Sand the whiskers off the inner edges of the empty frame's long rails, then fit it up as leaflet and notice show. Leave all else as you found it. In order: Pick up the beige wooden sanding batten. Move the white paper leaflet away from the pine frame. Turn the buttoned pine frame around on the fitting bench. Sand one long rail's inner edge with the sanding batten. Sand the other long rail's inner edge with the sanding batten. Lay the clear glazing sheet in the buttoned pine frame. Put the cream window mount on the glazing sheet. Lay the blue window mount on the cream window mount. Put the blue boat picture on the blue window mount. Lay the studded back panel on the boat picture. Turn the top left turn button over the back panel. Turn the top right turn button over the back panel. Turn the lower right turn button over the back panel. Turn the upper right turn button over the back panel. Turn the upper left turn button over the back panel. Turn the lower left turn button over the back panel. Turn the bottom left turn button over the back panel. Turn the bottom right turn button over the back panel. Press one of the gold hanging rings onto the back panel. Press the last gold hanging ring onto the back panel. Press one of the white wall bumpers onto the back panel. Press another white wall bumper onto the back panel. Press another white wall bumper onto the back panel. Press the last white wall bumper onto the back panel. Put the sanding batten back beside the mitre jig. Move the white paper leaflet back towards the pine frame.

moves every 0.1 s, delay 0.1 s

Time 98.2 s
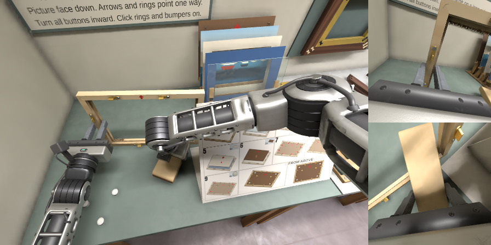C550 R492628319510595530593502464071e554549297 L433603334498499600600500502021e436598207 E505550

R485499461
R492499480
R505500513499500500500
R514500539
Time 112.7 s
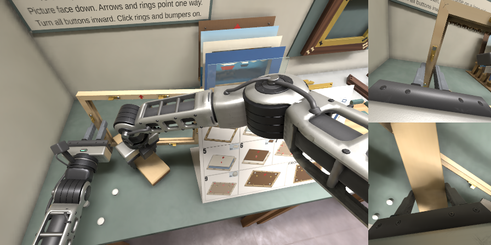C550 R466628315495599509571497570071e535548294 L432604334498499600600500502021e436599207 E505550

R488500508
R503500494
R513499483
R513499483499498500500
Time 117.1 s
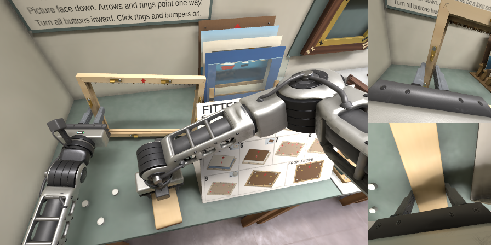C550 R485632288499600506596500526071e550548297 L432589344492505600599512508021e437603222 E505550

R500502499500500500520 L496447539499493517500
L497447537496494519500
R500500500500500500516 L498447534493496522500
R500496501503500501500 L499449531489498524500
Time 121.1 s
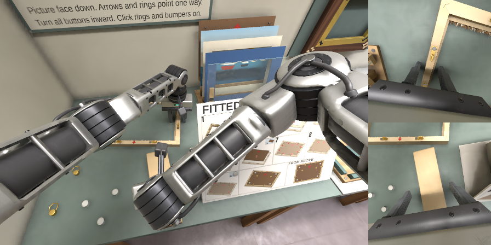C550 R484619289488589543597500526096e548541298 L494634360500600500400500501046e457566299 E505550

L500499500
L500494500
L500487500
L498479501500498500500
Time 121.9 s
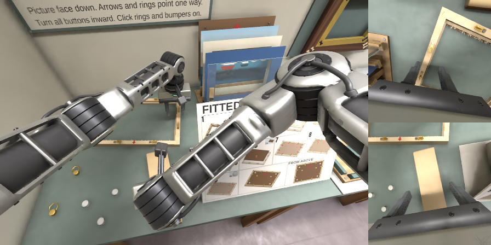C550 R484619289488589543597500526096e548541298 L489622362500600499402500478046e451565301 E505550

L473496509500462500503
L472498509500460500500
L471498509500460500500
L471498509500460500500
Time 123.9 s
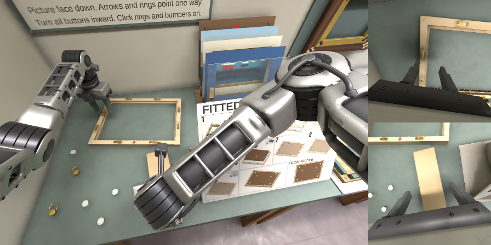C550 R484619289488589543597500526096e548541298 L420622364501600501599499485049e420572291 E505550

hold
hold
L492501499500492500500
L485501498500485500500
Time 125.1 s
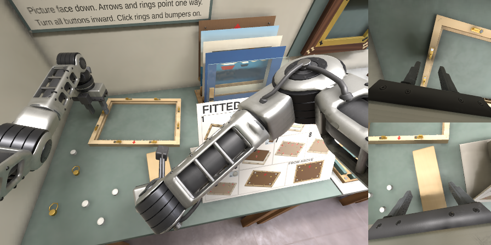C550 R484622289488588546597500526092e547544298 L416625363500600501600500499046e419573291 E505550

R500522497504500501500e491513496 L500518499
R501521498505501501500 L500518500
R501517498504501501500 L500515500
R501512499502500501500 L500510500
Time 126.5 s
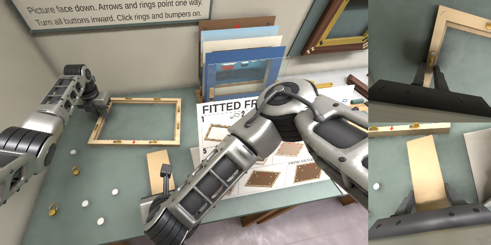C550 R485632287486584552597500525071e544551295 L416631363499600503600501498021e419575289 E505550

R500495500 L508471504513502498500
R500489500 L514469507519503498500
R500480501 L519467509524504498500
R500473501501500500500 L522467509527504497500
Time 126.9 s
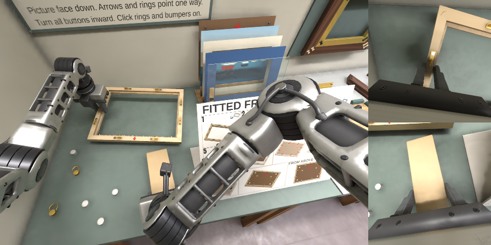C550 R485630287486585552597500525071e544550296 L419621364500598521600501496021e416580282 E505550

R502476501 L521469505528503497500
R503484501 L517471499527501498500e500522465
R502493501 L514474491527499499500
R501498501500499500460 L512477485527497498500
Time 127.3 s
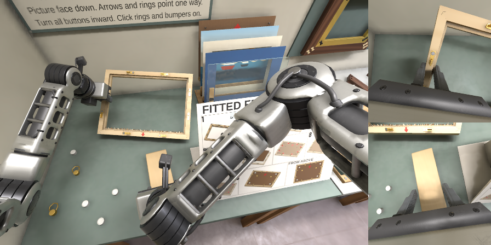C550 R485621288486584552597500525061e546545297 L427608366504581558600501493021e414589268 E505550

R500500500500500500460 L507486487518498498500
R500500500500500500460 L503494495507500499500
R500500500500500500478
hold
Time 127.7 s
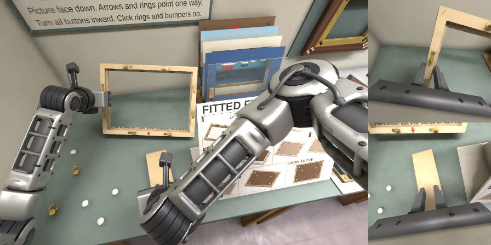C550 R486620288486584552597500526013e547544298 L430602362502563577600502496021e415595254 E505550

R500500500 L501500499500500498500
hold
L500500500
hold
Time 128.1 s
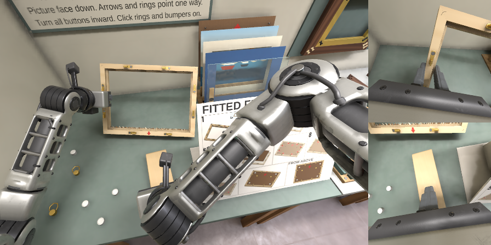C550 R486620288486584552597500526000e547544298 L430602362503563577600501495021e415595254 E505550

R500500500500500500540
R500500499500500500540 L501497497502499499500
R499501499500500500540 L502495494506499499500
R499501498500499500540 L504492488513498498500
R499501498500499500540 L506487482519497498500
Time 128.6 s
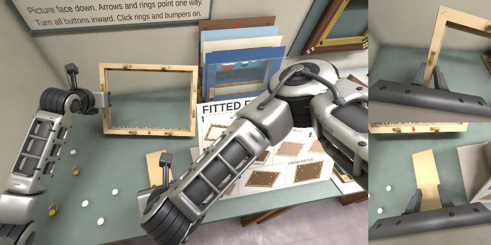C550 R485621288486584552597500526055e547545297 L431601360502558581600501497021e416597248 E505550

R499501498500499500525 L506488476523496498500
L504492471524497499500
R499500499 L503497468523499499500
L502499467522499500500
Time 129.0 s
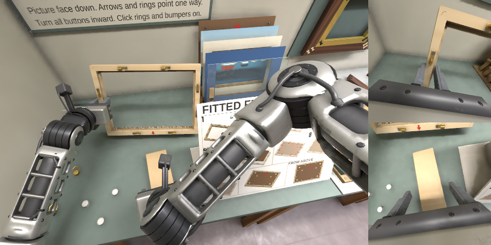C550 R485621287486584552596500527094e546545297 L433597349498528596600500502021e425601225 E505550

R500502500 L501502470519499500500
R500505500500500500497 L501504477514500500500
R500510500 L501507487509500499500
R500515500 L500509494505500499500
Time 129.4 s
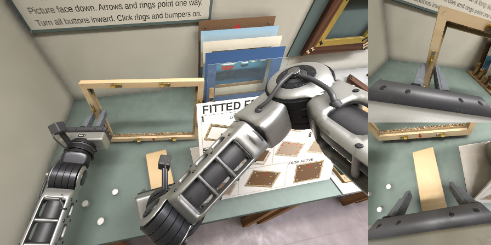C550 R485622287486584552596500527091e546546297 L433598338498504600600500502021e434599210 E505550

R501518500 L500508497503500499500
R500518500500500500497 L500506498502500499500
R500516499 L501504499
R500512500
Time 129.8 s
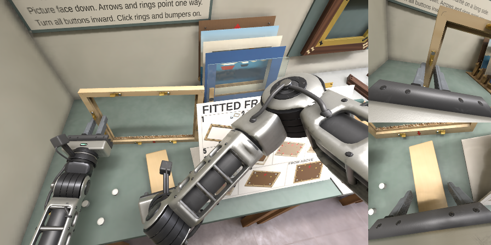C550 R485630287486584552596500527088e545551296 L433601336498499600600500502021e436599209 E505550

R500508500
R500503500500500500460
R500500500500500500460
R500500500500500500490
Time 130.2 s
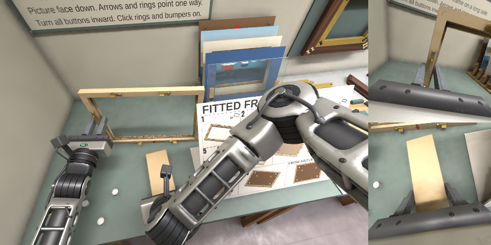C550 R485633287486584552596500527071e545552295 L433601336498499600600500502021e436599209 E505550

R500497500500500500490
R500492500500500500490e499493502
R500483501e501487504
R500474501e503483505
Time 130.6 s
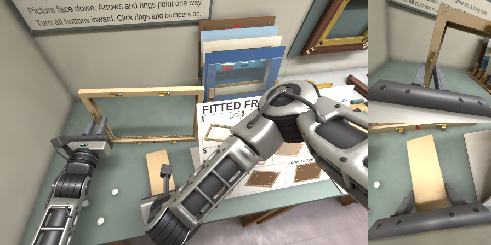C550 R485630287486584552596500527071e545550296 L433601336498499600600500502021e436599209 E505550

R502474502e504485504
R502480503501501500500e504487504
R502488503
hold
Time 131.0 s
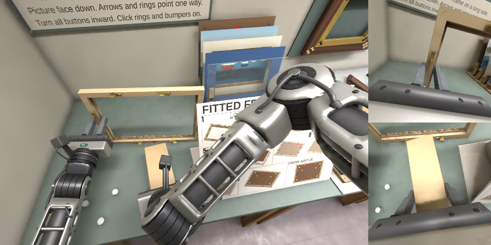C550 R486621288486584552596500527071e547545298 L433601336498499600600500502021e436599209 E505550

hold
hold
hold
R499500507500505501500
R499501515500510501500
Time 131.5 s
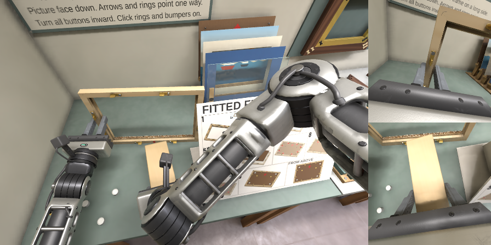C550 R486620288486584552597500526071e547545298 L433601336498499600600500502021e436599209 E505550

R499504527500518500500
R499505537500524500500
R498506542501527500500
R499506541501526500500e488508496
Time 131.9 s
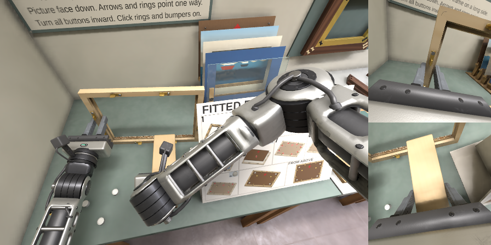C550 R485622301502584554600500496071e545549296 L433601336498499600600500502021e436599209 E505550

R502506534501521501500e491506497
R507505526500515501500e499504499
R512506518500508501500
R514506513501503501500
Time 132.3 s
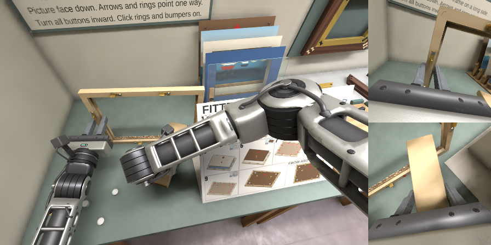C550 R487625314516584551595500469071e543551296 L433601336498499600600500502021e436599209 E505550

R512505508501501501500
R507503503
R500501490
R494501477499501500500
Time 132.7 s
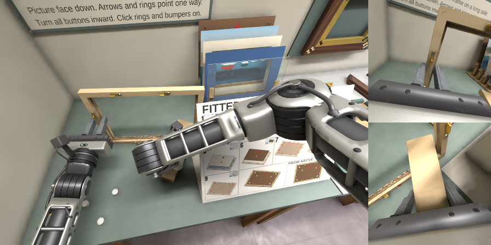C550 R491627318517584552594502467071e547551296 L433601336498499600600500502021e436599209 E505550

R491500474
R494500484
R504500513 L499503501
R514500539
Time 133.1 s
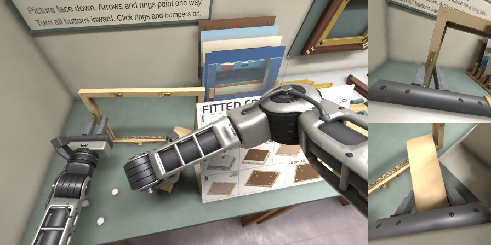C550 R489627309517584551594502466071e544553295 L433601336498499600600500502021e436599209 E505550

R515500540
R508500521
R496500488e494500499
R486500462e485504497
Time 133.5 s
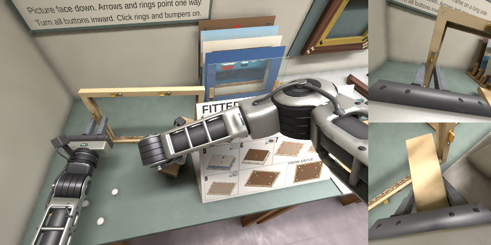C550 R493627322517585551594502466071e550551296 L433601336498499600600499502021e436599209 E505550

R485500460499500500500e484506496
R492499479
R505499513
R514500539
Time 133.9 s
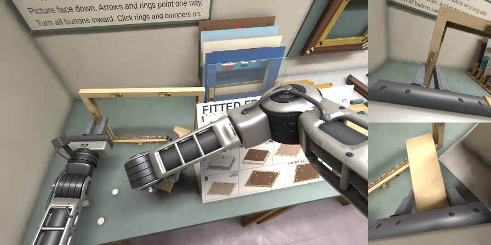C550 R489627309517585550594501466071e545553295 L433601336498499600600499502021e436599209 E505550

R514500540
R507500521
R495500487
R486500461
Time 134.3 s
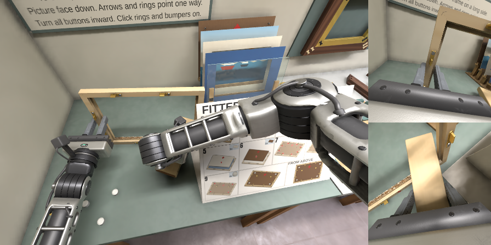C550 R493627322517585550594501466071e550551296 L433601336498499600600499502021e436599209 E505550

R486499461500500500500
R493499480
R505500514e505493503
R513500538499500500500
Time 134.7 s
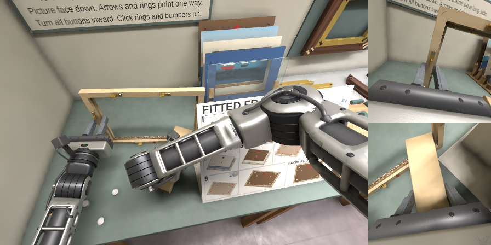C550 R489627309516585549594501466071e546552296 L433601336498499600600499502021e436599209 E505550

R514500539
R507500521
R495500487
R486500461
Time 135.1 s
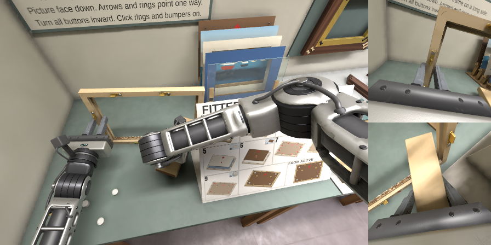C550 R493627322517586549594501466071e550550297 L433601336498499600600499502021e436599209 E505550

R486499460500500501500
R492499480
R505500514
R514500539
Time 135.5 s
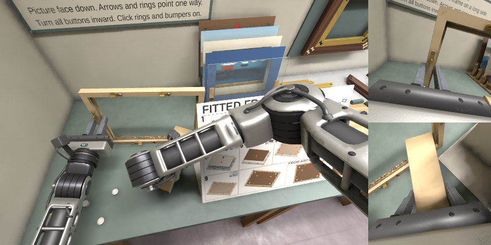C550 R489627309516586549594502466071e546553295 L433601336498499600600499502021e436599209 E505550

R514500540499500500500
R507500520
R495500487e494499500
R486500462
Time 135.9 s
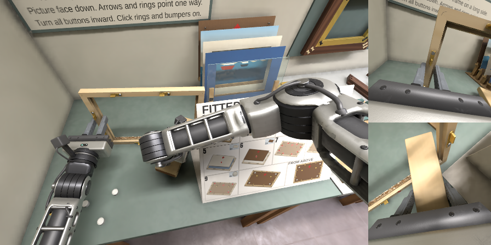C550 R493627322516586548594501466071e550551296 L433601336498499600600499502021e436599209 E505550

R485500461
R493500480
R505500514
R514500539
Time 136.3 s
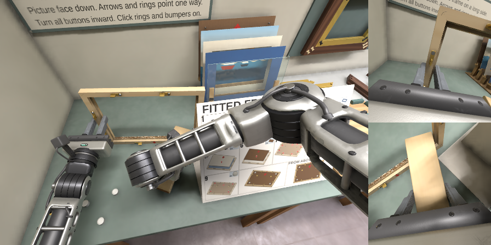C550 R489627309516586548594502466071e545552295 L433601336498499600600499502021e436599209 E505550

R514500539
R507500520
R495500487
R486499462499500501500
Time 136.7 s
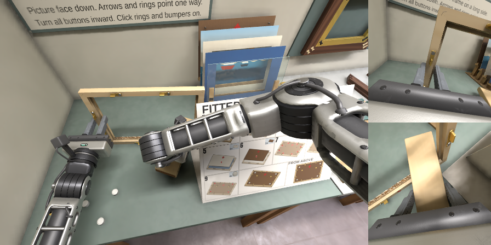C550 R493627322516586548594501466071e550551296 L433601336498499600600499502021e436599209 E505550

R486499461
R493499480e490502498
R504500513e503494502
R513500539
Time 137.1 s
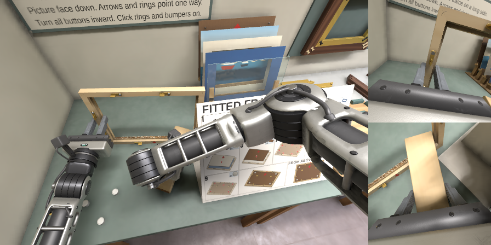C550 R489627309515587547594502466071e546553295 L433601336498499600600499502021e436599209 E505550

R515500539
R508500520
R495500487500501500500
R486500462
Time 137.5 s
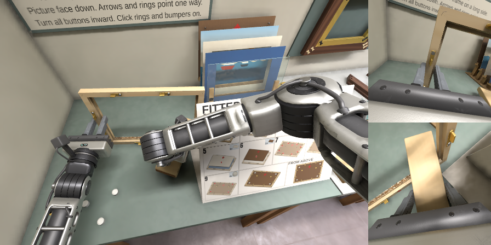C550 R493627322515587547594502467071e551550297 L433601336498499600600499502021e436599209 E505550

R485499461
R493499480
R505500514499500500500
R514500539
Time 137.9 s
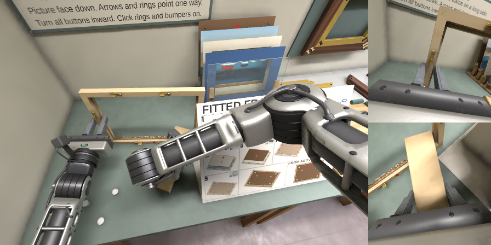C550 R489627309515587547594502466071e547553296 L433601336498499600600499502021e436599209 E505550

R514500539
R507500520e506494502
R495500487500500500500e495499500
R486500462e487506497
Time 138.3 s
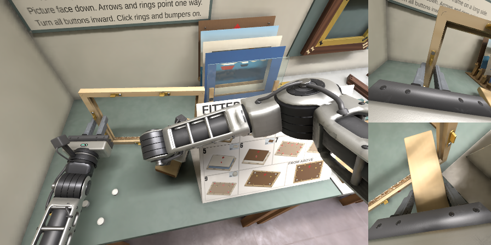C550 R493627322515587546594501466071e551551297 L433601336498499600600499502021e436599209 E505550

R485499461e486506497
R492499480
R505500513499500500500
R514500538
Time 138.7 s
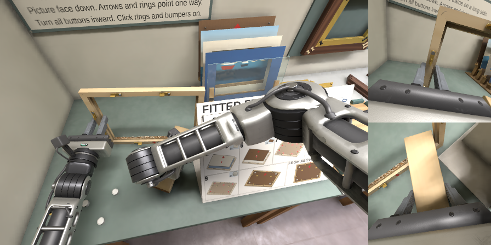C550 R489627309515587546594502466071e546552296 L433601336498499600600500502021e436599209 E505550

R514500538
R508500522
R503500509
hold
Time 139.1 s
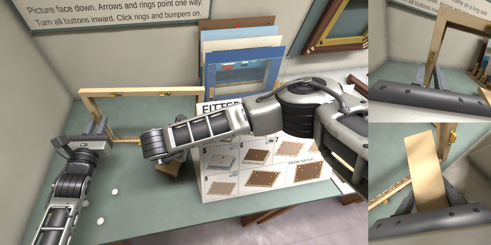C550 R493627322515588545594501466071e551550297 L433601336498499600600499502021e436599209 E505550

hold
hold
R492500475500501500500
R485501453
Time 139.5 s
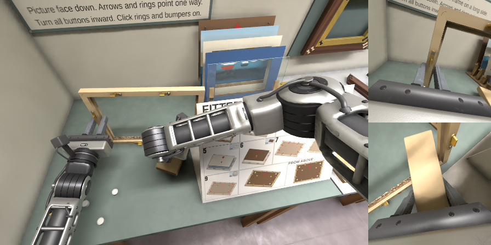C550 R493627322515588546594502466071e551550297 L433601336498499600600499502021e436599209 E505550

R486501457e484506496
R493500480
R505500513499501500500
R514500538
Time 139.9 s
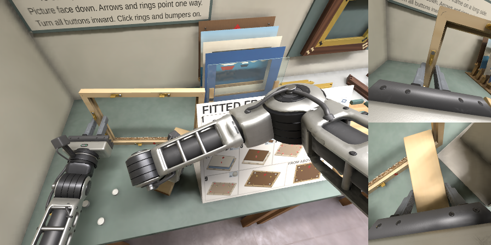C550 R489628310515588545594501465071e547553296 L433601336498499600600499502022e436599209 E505550

R515500540
R509500522500501500500
R496500488
R487500463
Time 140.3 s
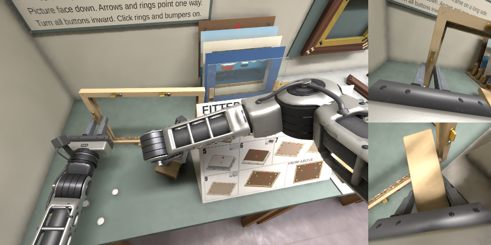C550 R493628320515588545594501466071e551551296 L433601336498499600600499502021e436599209 E505550

R486499461
R493499480499500501500
R505500513e506494503
R514500539
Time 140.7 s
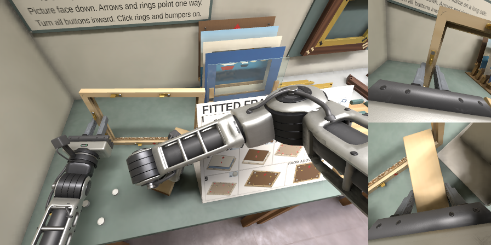C550 R489628308515589544594502465071e547554295 L433601336498499600600499502022e435599209 E505550

R515500539
R509500521
R496500488
R487500463
